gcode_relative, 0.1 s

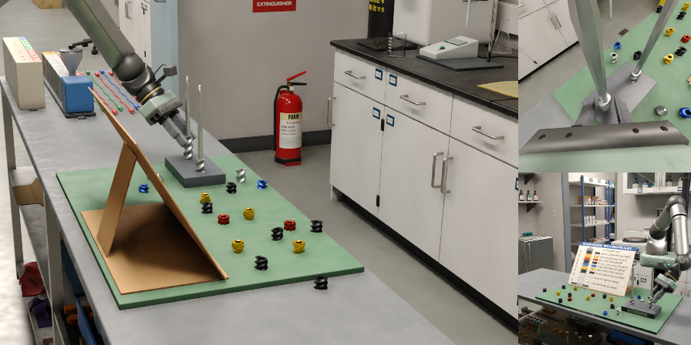R 649 196 89, 51 -46 -73, -66 -75 0, 35. Base. Camera 97 -1693 661, 35 88 -32, 93 -36 1

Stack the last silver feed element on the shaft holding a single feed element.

G91 G1 X-4.4 Y4.1 Z9.9 A-0.1 B-0.1 C0.5 S34.7
